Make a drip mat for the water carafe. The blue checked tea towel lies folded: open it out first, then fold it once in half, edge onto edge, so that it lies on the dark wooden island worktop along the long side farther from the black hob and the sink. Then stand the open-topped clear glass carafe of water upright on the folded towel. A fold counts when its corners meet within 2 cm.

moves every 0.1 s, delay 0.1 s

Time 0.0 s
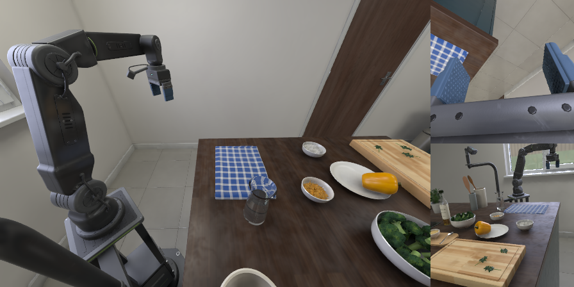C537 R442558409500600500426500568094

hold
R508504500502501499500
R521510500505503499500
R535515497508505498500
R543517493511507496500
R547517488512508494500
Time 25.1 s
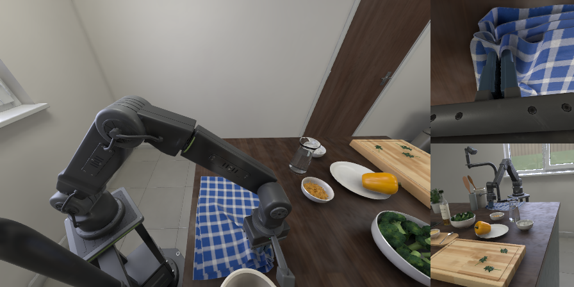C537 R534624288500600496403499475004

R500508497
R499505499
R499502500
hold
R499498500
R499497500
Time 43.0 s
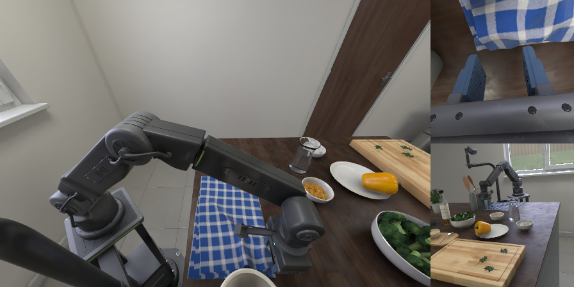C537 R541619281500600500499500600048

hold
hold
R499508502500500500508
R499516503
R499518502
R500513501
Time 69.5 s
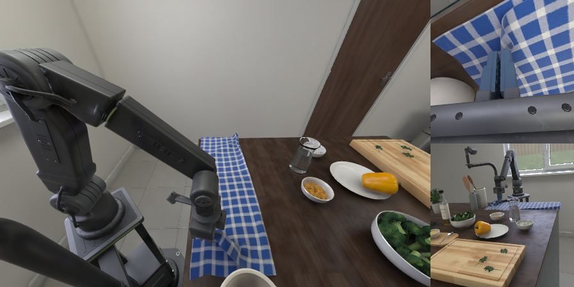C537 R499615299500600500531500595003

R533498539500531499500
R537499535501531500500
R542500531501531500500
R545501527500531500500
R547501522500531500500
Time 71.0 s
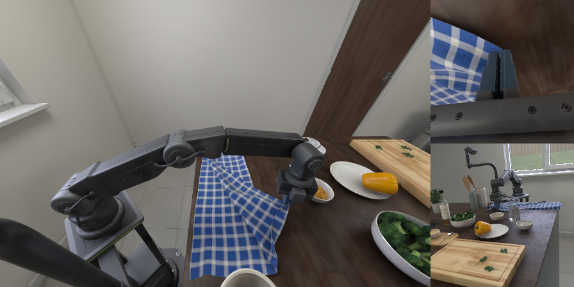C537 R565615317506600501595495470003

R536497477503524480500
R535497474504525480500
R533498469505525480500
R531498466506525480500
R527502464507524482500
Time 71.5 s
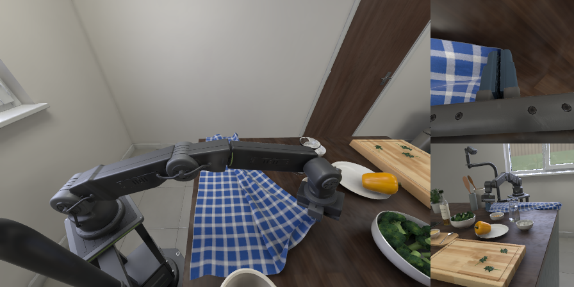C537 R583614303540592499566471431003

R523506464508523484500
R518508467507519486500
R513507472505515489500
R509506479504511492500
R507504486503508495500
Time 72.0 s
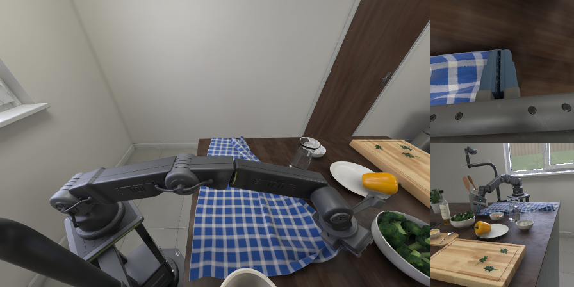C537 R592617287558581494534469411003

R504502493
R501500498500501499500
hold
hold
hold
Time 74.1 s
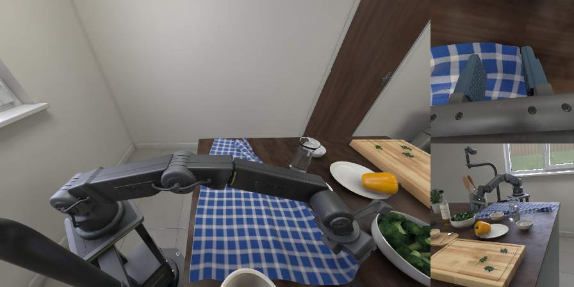C537 R586613288550586495539472412046

R456483526496483525540
R456485531495479522540
R458489533496474518540
R460493536496471513540
R460495538497470510540
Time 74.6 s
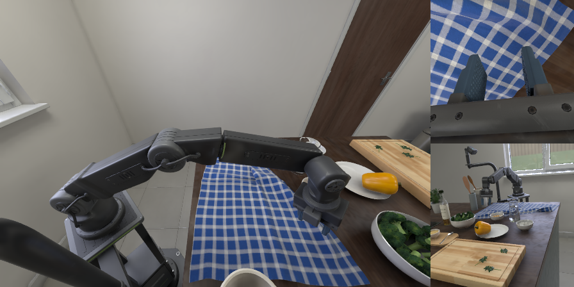C537 R566607302521598500574484434049

R460496541497469509540
R460497542497470508532
R461498543497471508500
R463499543498472508500
R466500544498472506500
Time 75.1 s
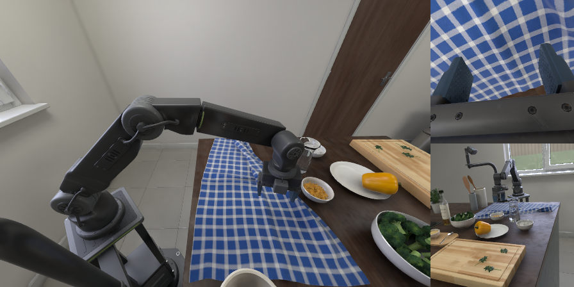C537 R545605323506600501598494483094

R468501546498472505500
R472501548499471503500
R475502550500469501500
R477504551500469500500
R478504551500471500500
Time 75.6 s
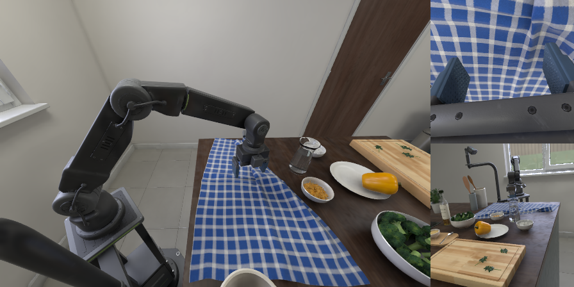C537 R529606348501600500593500536094

R479504551500471500500
R479504551500471501500
R479505551500471501500
R479505551501472500500
R479504550501472500500
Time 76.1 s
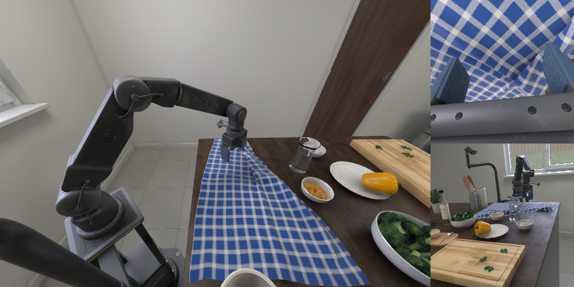C537 R518608375500600499562501579094

R480504548500473500500
R483504542500476500500
R486503535501480500500
R488502527501485500500
R491501521500489500500
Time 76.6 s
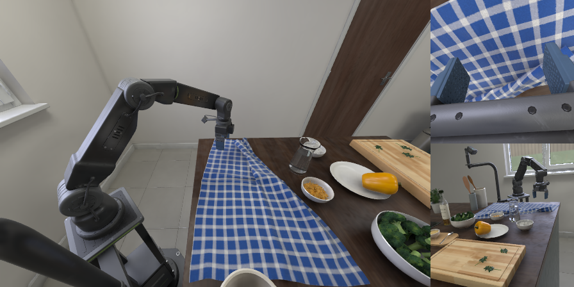C537 R509610396500600500523500597094

R495501511500494500500
R499501504
hold
hold
hold
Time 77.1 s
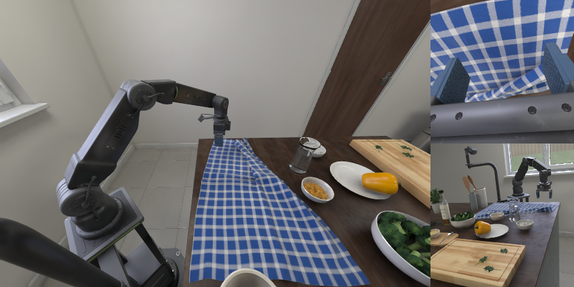C537 R507610401501600500515500599094

R500510499
R499520498
R499527497
R500528497
R500526498
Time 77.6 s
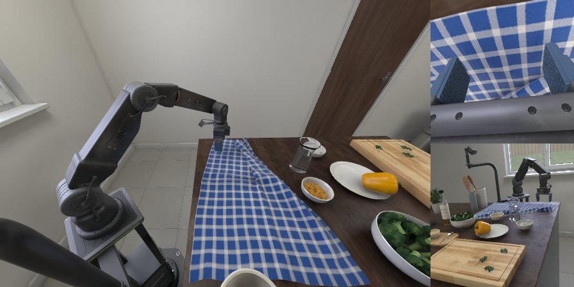C537 R507620400500600500516500599094

R500522499
R500516500
R499510500
R496505501500498500500
R492503501500497501500
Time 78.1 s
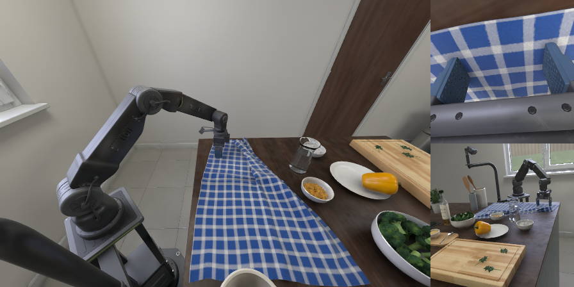C537 R506627400501600500515500599094

R488503501500496501500
R484503501500496500500
R482503501500495500500
R481503502500495500500
R481503501500495501500
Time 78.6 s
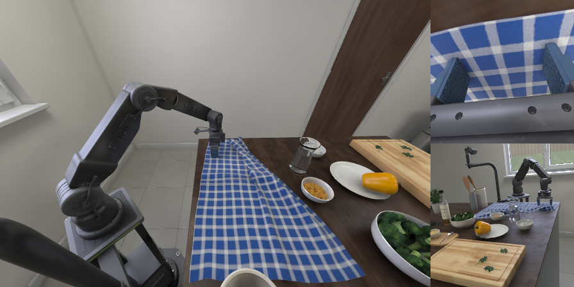C537 R499627400501600500507500600094

R481503501500494501500
R481503501500494500500
R482503502500495500500
R485503501500496500500
R489502501500497501500
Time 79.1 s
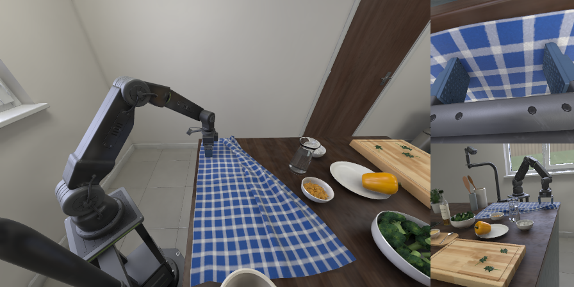C537 R491627401501600500498500600094

R493497500
R497490500500499500490
R504480500500500500490
R512472500500500500466
R523467499500499500500
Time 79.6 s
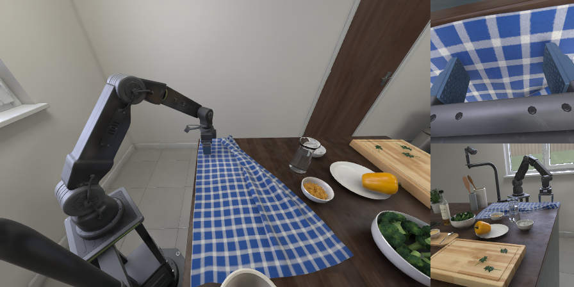C537 R491620401500600500496500600092

R533467498500497500500
R541474497500496500500
R546482497500495500500
R543488497500494500500
R537491498500495500500
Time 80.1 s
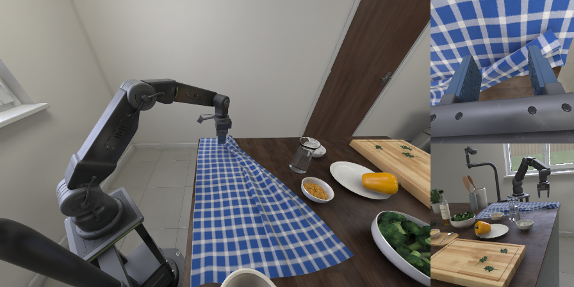C537 R512607400500600500488500599060

R529493499500496500500
R522495499500497499500
R512497499
R504499500
R500500500500500500500
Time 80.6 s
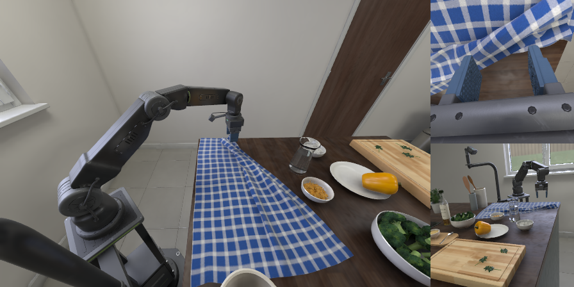C537 R521605399500600500484500599060

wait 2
R504501498500481500486
R508503495500462500500
R511504493500454500500
R511503493500453500500
R510502493500453500500
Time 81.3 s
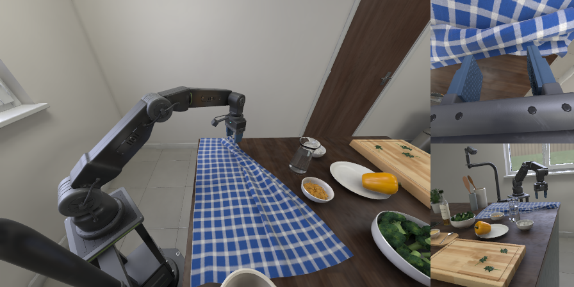C537 R525606397500600500438500578049

R510503494500453500500
R510503494500453500500
R510504493500453500500
R510504493500453500500
R510505493500453500500
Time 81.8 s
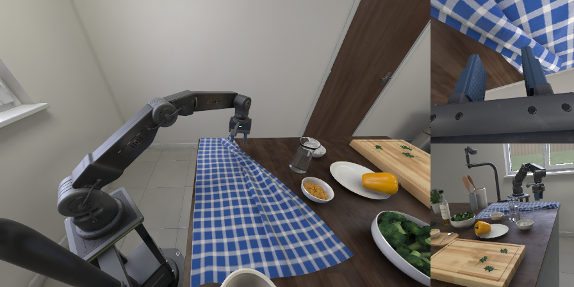C537 R530608394500600500400500505046

R510505494500453500500
R510506494500453500500
R510506494500453499500
R510507494500453499500
R510507494500452500500
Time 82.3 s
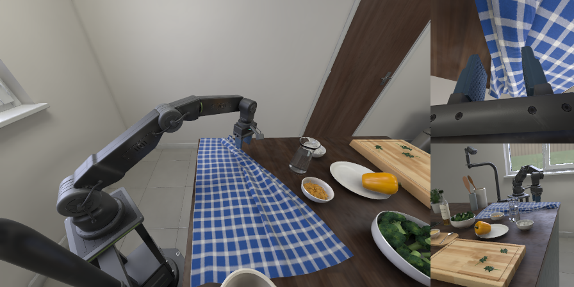C537 R535611391500600500431500428046

R510507494500452500500
R510507494500453500500
R510507495500453500500
R510508495500453500500
R509508495500456500500
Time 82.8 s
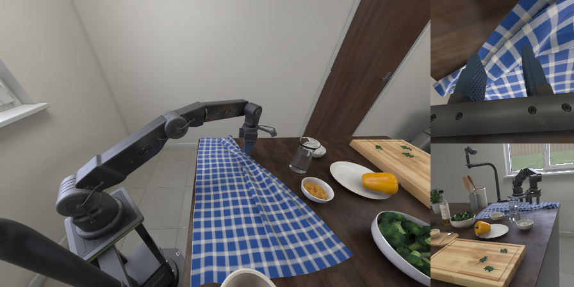C537 R540614388500600500509500400046

R506505496500472500500
hold
hold
R500500500500500500500
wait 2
R502510501
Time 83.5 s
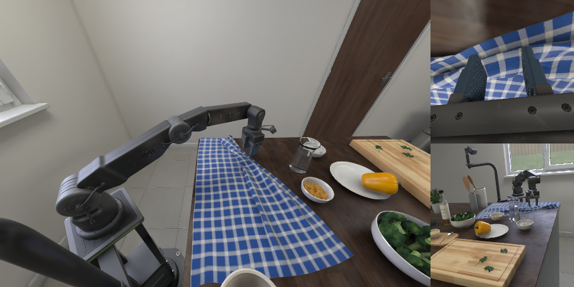C537 R543616386500600500541500409046

R503519502
R503524502
R502521501
R501517500
R501511500
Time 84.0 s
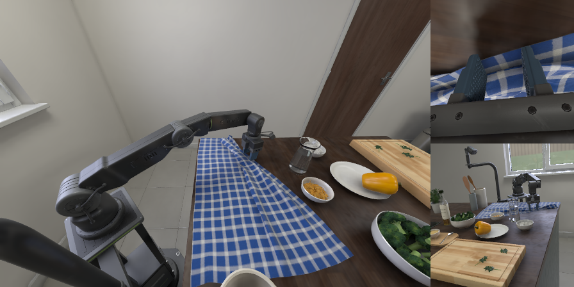C537 R544626387500600500541500409046

R500506500
R500504500
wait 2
R500504500500500500490
R500504500500500500490
R500504500500500500490
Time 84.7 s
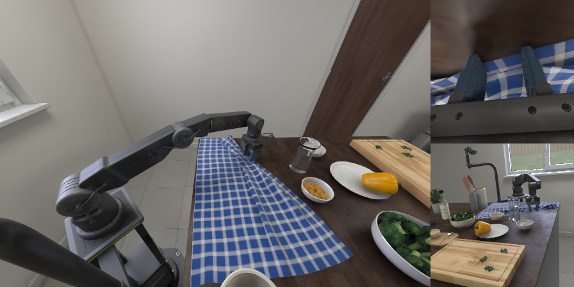C537 R544627387500600500541500409046

hold
R500504500500500500490
R500504500500500500490
R500504500500500500490
R500504500500500500490
hold
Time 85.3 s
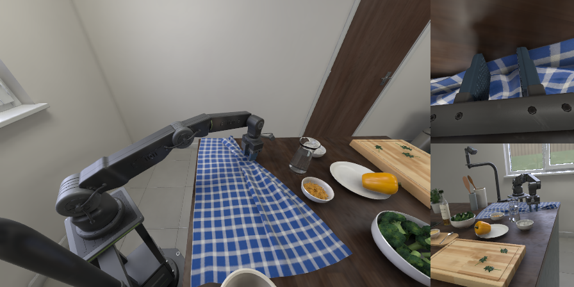C537 R544627387500600500541500409028

R500504500500500500490
R499504501500500500490
R499504501500500500491
R499504501500500500491
hold
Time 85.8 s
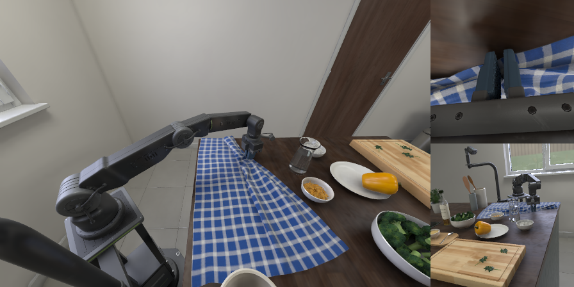C537 R544627387500600499541499409007

R499503501501500500495
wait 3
R500502500
R500500500
R502496501
R504491501
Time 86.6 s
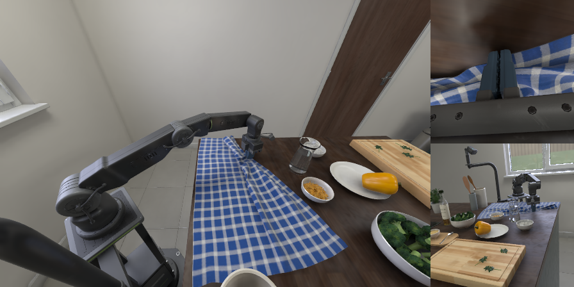C537 R544627387500600500541500409002

R504491500
R502495499
hold
R500499500
hold
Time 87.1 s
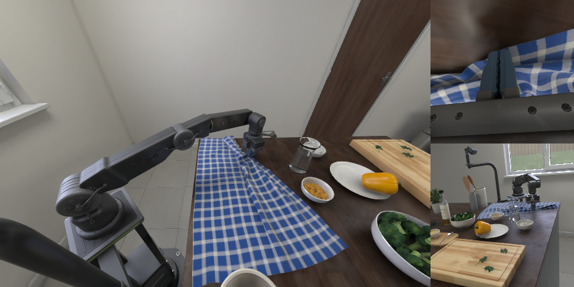C537 R545624387500600500541500409002

R501499501500500499500
R507493502503501494500
R514486503507502489500
R520482503510503485500
R522483504511504484500
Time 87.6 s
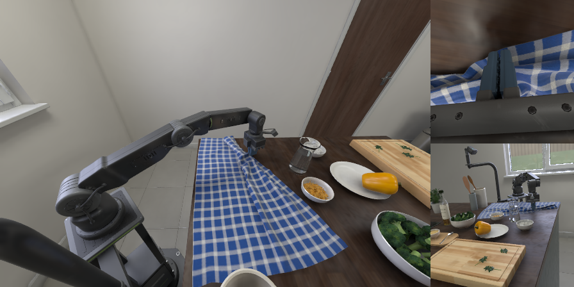C537 R549620388511599507540502408002

R524485505511503483500
R524488506510502483500
R525492506510502483500
R526494506510502483500
R527497506510502483500
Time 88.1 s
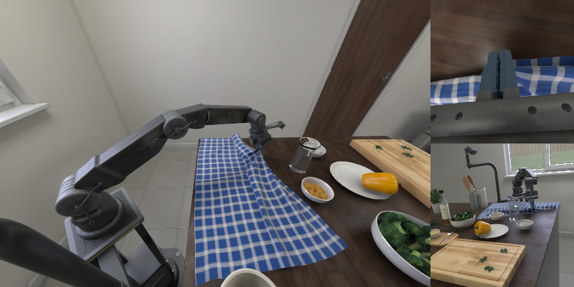C537 R562614391540589524537508407002

R528500505511502483500
R531505504510501483500
R533508504509501483500
R533510504509501483500
R530511502508502485500
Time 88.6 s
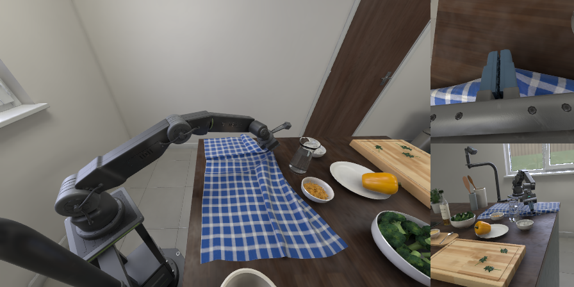C537 R577615394564567536538513408002

R524510500506502488500
R516507500504501492500
R509504500502500496500
R503502500501500498500
hold
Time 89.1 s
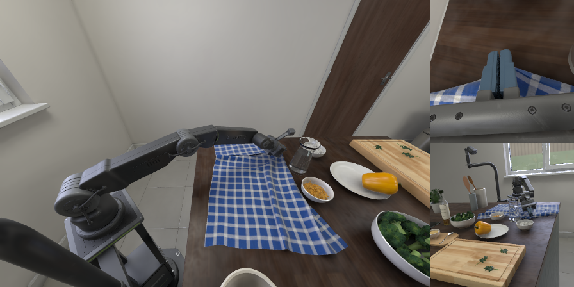C537 R587619394574553540539515409002

hold
hold
R497493501
R494484501
R492475501501500501500
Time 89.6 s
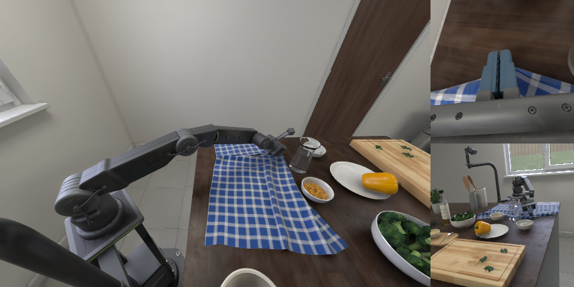C537 R585616394575553540539515409002

R490470501
R489467501
R489466501500499500500
R491466500
R491467500
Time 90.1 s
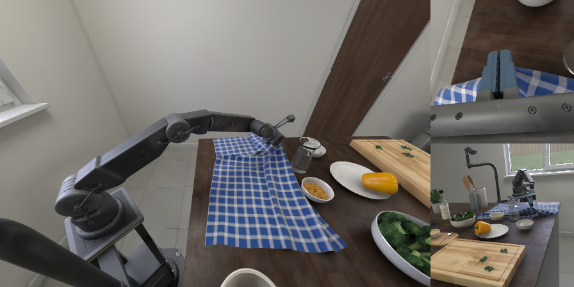C537 R580600394574553541539516409002

R492470500501500501500
R493473500
R494480500
R495485500
R498492500
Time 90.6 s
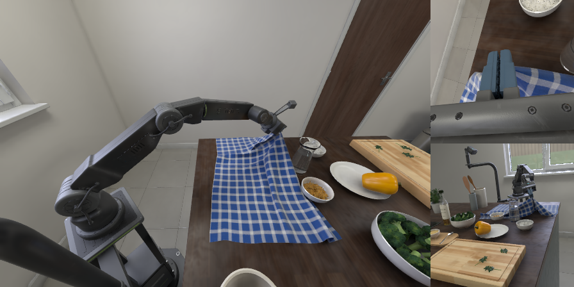C537 R577587394574553542539517409002

hold
hold
hold
hold
hold
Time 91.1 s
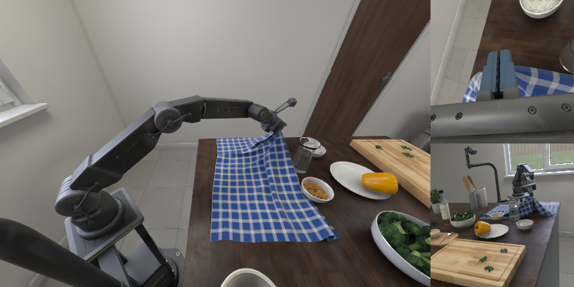C537 R577586394574553542539517409002

hold
hold
hold
hold
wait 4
R493501494497500506500
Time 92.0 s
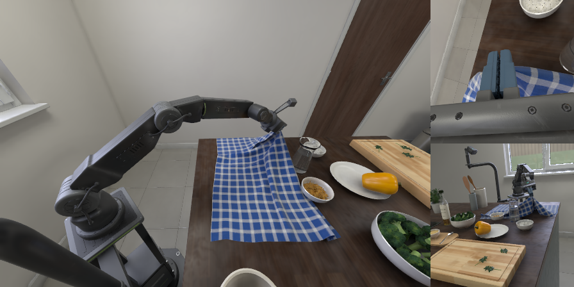C537 R577586394574553542539517409002

R486502489494500512500
R482502485492501516500
R481503484491501518500
R480503483490501518500
R480503483490501518500
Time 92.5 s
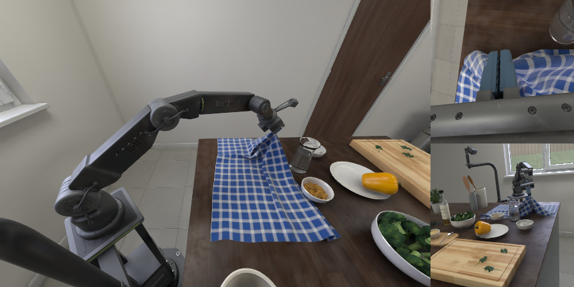C537 R568588387556576532534513407002

R480502484490501518500
R480503484491501518500
R482503486492501516500
R486502488493501513500
R491501493
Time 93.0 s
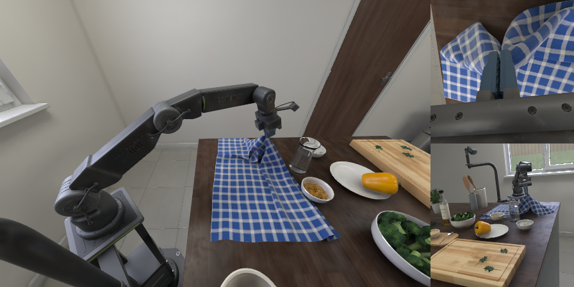C537 R558589379531594517529507405002

hold
R499499500500500501500
hold
hold
R501500500
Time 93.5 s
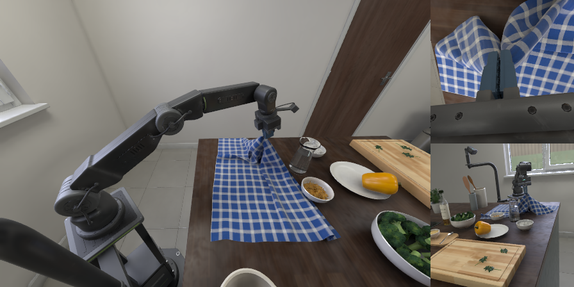C537 R557589378530594516529507405002

hold
R500500500
hold
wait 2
R496505498501501496500
R491511495503501492500
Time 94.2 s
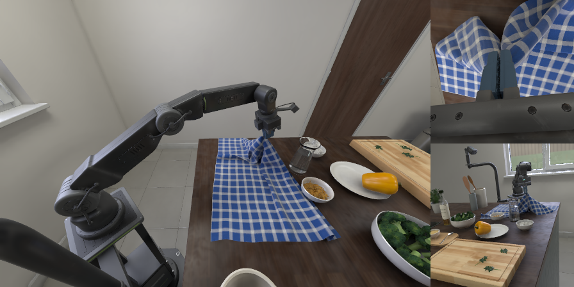C537 R557590378532593517529507405002

R486515492506501490500
R484517490507501488500
R483519489507502488500
R483519489507502488500
R485516491506501490500
